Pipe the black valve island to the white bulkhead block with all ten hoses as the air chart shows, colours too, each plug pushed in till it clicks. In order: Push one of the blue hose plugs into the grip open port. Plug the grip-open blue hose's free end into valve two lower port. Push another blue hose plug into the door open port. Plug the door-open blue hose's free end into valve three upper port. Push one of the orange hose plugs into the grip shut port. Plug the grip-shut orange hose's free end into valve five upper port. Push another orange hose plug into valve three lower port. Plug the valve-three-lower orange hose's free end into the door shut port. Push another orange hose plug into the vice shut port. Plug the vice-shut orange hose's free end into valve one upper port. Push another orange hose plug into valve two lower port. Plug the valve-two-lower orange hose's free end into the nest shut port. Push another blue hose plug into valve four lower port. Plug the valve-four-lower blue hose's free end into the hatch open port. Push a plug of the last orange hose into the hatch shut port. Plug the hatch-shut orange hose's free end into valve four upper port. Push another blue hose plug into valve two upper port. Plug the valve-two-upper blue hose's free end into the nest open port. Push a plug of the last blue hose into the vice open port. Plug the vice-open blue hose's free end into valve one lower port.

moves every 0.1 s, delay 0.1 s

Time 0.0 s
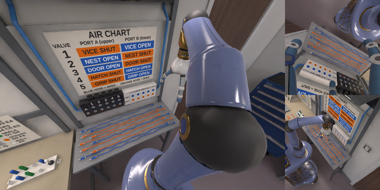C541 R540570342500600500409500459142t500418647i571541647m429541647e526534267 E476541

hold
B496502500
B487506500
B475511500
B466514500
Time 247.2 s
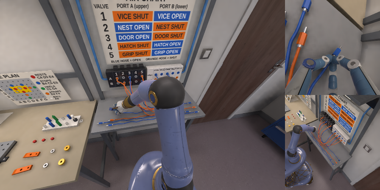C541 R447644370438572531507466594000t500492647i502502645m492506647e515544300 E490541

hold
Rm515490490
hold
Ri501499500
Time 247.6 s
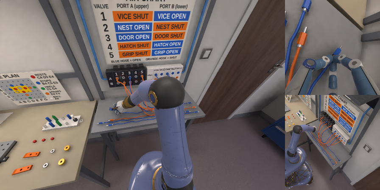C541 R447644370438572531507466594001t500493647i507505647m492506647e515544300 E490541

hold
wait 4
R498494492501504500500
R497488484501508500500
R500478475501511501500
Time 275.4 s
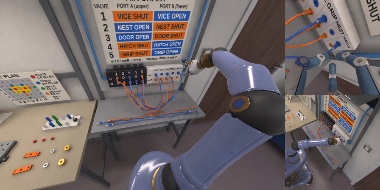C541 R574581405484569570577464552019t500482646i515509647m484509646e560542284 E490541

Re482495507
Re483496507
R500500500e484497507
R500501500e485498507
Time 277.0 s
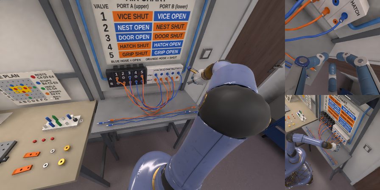C541 R588593388508570571591465523021t500481647i516510647m484509647e539536277 E490541

R523541482498519500500
R521543485498519500500
R518545488499519499500
R515547490499519499500
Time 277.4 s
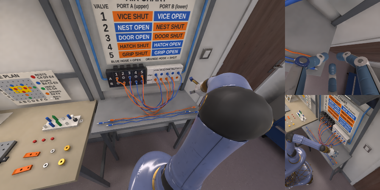C541 R598611381527571566594466499021t500481647i516510647m484509647e539536278 E490541

R512548492498519500500
R508547494498519500500
R503546497499518499500
R499544498499518499500
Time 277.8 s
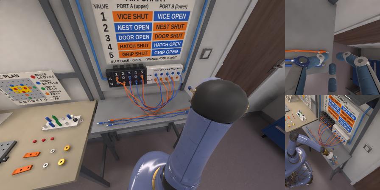C541 R602631378542572555591466474021t500481647i516510647m484509647e536539291 E490541

R492537499499516499500
R483528500500513499500
R478516500500508498500
R478506501
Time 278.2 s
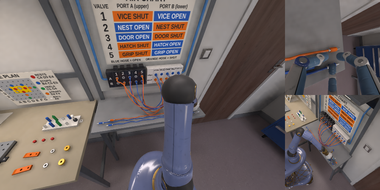C541 R596644377552572546584466459021t500481647i516510647m484509647e521545305 E490541

R485500501
R493500500500501500500
hold
hold
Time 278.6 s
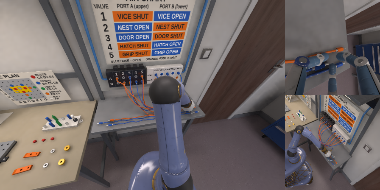C541 R592644377553572545584466457021t500481647i516510647m484509647e515546305 E490541

R505502504
R511504509500499500500
R514507513
R515508512500498500500
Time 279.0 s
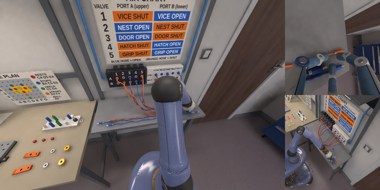C541 R596646380553572545584465458021t500481647i516510647m484509647e519548309 E490541

R512510510
R508511507
R504510503
R501508501
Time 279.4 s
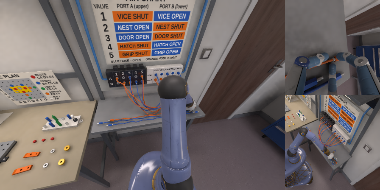C541 R600650384552572546584465459020t500483646i516510647m484509646e524550313 E490541

hold
R501505499t500497502
Rt500495503
Rm498499501
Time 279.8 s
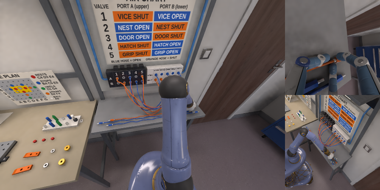C541 R600650384552571547584466459018t500485645i516510647m485510646e525550313 E490541

Rt500498502i497498500m500498501
Rt500501502i495497500m502497501
Rt500502502m503497501
Rt500502502i495497500m503497501
Rt500502501i495497499m503496500
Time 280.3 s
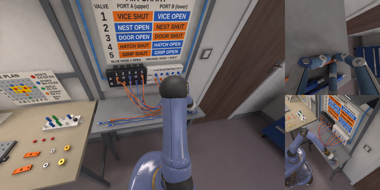C541 R600650384552571547584466459010t500489645i512507647m489509647e525550313 E490541

Rt500503501i495497500m504495500
Rt500503501i499499500m504495500
Rt500499500m505494499
Rt500501500i497498498m502495498
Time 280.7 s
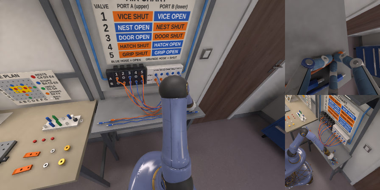C541 R600650384552571547584465459005t500492647i510506648m491508648e525550313 E490541

Rt500506497i489494495m509492494
hold
R501499500499500501500
R500495500
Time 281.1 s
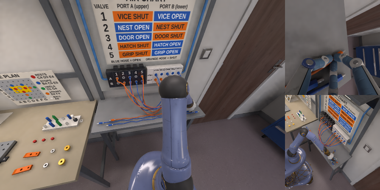C541 R600650384552571547584465459004t500492646i510505648m492508648e525550313 E490541

R499488499
R497483497
R498488498
hold
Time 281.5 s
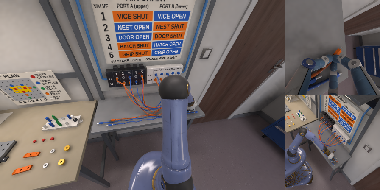C541 R599645383551572546585466459001t500492646i506503646m492507648e523548309 E490541

R500499500
hold
hold
Ri501501500
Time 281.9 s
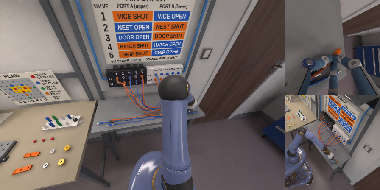C541 R599645383551572546585466459001t500492646i506503646m492507648e523548309 E490541

hold
hold
hold
hold
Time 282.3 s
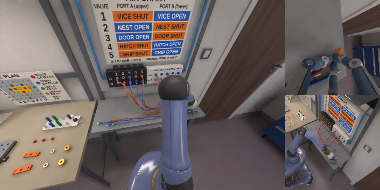C541 R599645383551572546585466459002t500492646i508505647m492508648e523548309 E490541

hold
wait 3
R509499500500499501500
R517498500501498502500
R517494500502495505500
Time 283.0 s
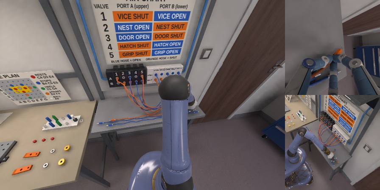C541 R601645383551573547585466460002t500492646i508505647m492508648e528547308 E490541

R511488501503492508500
R507483501504491510500
R505480502504491510500
R503478504505490509500
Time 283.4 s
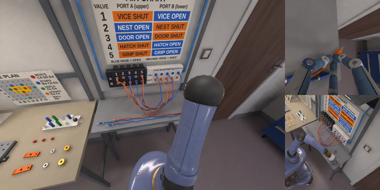C541 R606639384536575555593479469002t500492646i508505647m492508648e548542296 E490541

R501477505505489511500e537499467
R500474506506488512500
R496473508507486514500
R495474508507486514500
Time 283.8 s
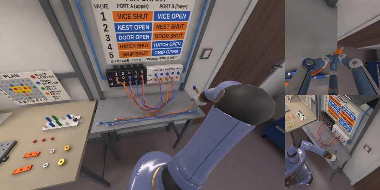C541 R605630386518575563598492481002t500492646i508505647m493508648e561542284 E490541

R493475509507486514500
R490476510507486514500
R488476511507486514500
R487477512506486514500i499499500
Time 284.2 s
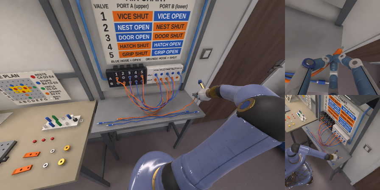C541 R601620389492570570599512500002t500492646i508505647m493507648e570546280 E490541

R484479513506486514500
R482480514506486514500
R480480515507486513500
R478480516507486513500
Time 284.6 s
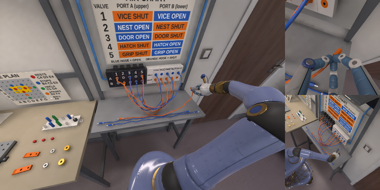C541 R594610395465561571593529520002t500492646i508505647m493507648e579552282 E490541

R477481517506487514500m508492495
R476482518506487514500
R477485517505488512500
R480489515505490510500
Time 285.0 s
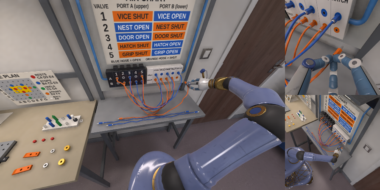C541 R583602402442546567581543540002t500492646i508505647m493507648e586560289 E490541

R484494511504493508500
R489498508503495505500
R493501506501497503500
R496503505
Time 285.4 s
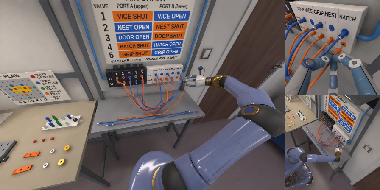C541 R577600406432538563572548550002t500492646i508505647m493507648e589564293 E490541

R498504503
R498503502501500500500
hold
R499500501
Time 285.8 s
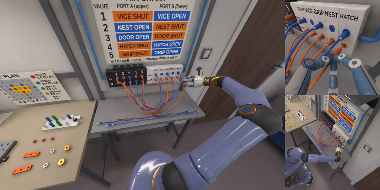C541 R576601407431537562571549550002t500492646i508505647m493507648e589565294 E490541

hold
R500500500
hold
R501500503498500500500
R500501506496501499500
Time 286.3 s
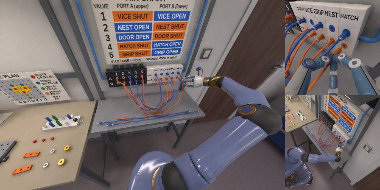C541 R576601408431537562571549550002t500492646i508505647m493507648e589566295 E490541

R499502507
R499502504
R499502503499500500500
R498502503
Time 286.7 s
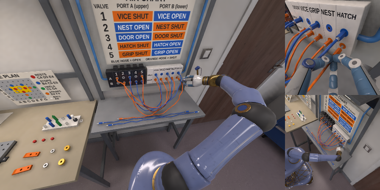C541 R575602410432540561572550548002t500492646i508505647m493507648e588566297 E490541

R498502503
R499502502
R499501502
R499501503
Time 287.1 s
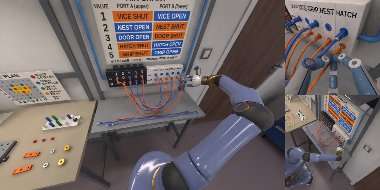C541 R575603411432540561572550548002t500492646i508505647m493507648e588567298 E490541

R499500503
R499500503
R499500503
hold
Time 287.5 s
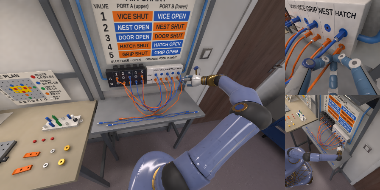C541 R575603412432540561572550548002t500492646i508505647m493507648e588567299 E490541

hold
hold
R499500505499501500500
R498499509
R498500512
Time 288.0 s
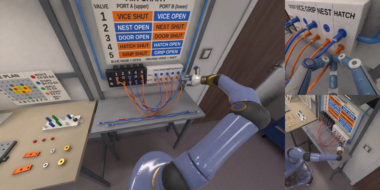C541 R575603413432540561572551547002t500492646i507504647m493507647e588568300 E490541

R497501513
R497501515
R496501517i502502500
R496501514i504503502
